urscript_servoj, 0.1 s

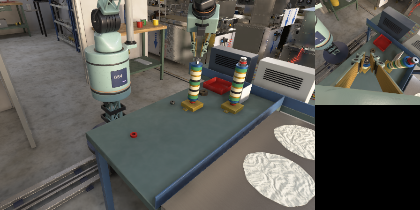R joints 1 33 105 29 68 35, 651 144 316, -34 46 -82, 80 60 0, 21. Torso joints 162. Camera 1252 -669 609, -63 58 -52, 67 74 2
servoj([0.0148, 0.5692, 1.8399, 0.5125, 1.1838, 0.6034])
rq_move(225)
set_torso([0.162])

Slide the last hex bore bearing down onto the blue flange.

servoj([0.0146, 0.5839, 1.8470, 0.5169, 1.1651, 0.5921])
